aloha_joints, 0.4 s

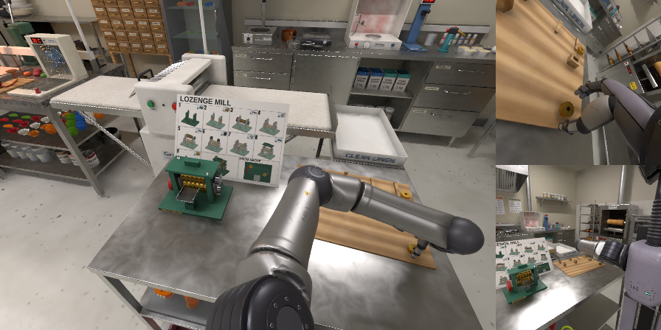R joints 126 98 -117 94 132 -72 -80, -316 -499 43, 0 0 -100, -50 -87 0, 59, tips 13 5 105, 20 75 106, 5 78 105, -8 34 55. Torso joints 720. Base. Head -78 40. Camera 66 -86 603, 16 -75 -64, -98 -21 0
[2.192, 1.707, -2.034, 1.635, 2.302, -1.256, -1.389, 0.73, 0.013, 0.005, 0.105, 0.020, 0.075, 0.106, 0.005, 0.078, 0.105, -0.008, 0.034, 0.055, 0.720, 0.000, 0.000, 0.000, -1.360, 0.699]

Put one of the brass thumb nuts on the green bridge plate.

[2.212, 1.721, -2.008, 1.616, 2.321, -1.217, -1.416, 0.57, 0.013, 0.011, 0.105, 0.020, 0.070, 0.105, 0.005, 0.070, 0.105, -0.008, 0.034, 0.055, 0.720, 0.000, 0.000, 0.000, -1.359, 0.699]
